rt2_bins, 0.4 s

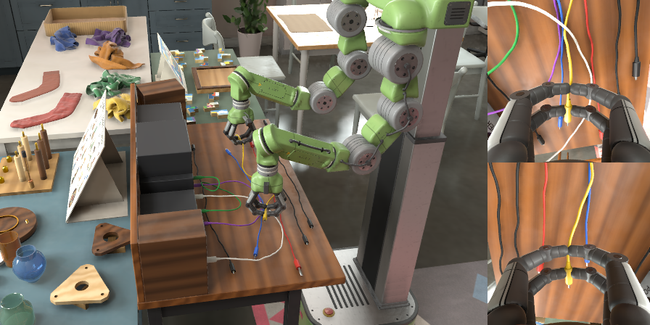R 437 -212 53, 0 0 -100, 98 21 0, 0, tips 19 -7 130, 18 6 131, -18 10 129, -18 -11 129. L 437 239 60, 0 0 -100, -96 27 0, 0, tips 18 8 130, 18 -5 130, -18 -11 129, -18 10 129. Base. Camera 735 1472 1022, -15 -84 -53, -98 18 1

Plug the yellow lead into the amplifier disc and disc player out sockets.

0 148 129 133 128 129 188 255 128 128 128 128 128 128 128 128 128 128 128 128 130 65 137 128 127 72 255 128 128 128 128 128 128 128 128 128 128 128 128 128 128 128
